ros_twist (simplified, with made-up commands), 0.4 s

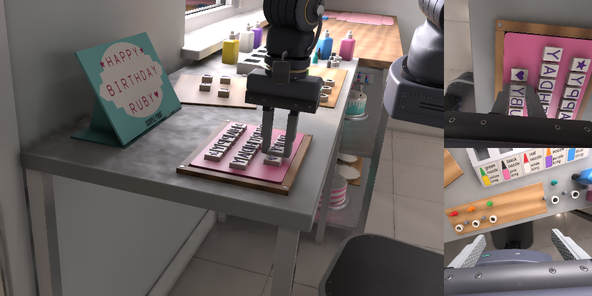R 365 -95 270, 0 0 -100, 0 -100 0, 110. L 257 562 31, 0 0 -100, 98 18 0, 25. Camera 16 1236 322, 42 -82 -39, -88 -48 6

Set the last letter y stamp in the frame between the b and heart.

right_twist: {linear: {x: 0.000, y: 0.000, z: 0.000}, angular: {x: 0.00, y: 0.00, z: 0.00}}
right_gripper: {position: 0.110}
left_twist: {linear: {x: 0.001, y: -0.002, z: -0.015}, angular: {x: 0.00, y: 0.00, z: 0.00}}
left_gripper: {position: 0.035}
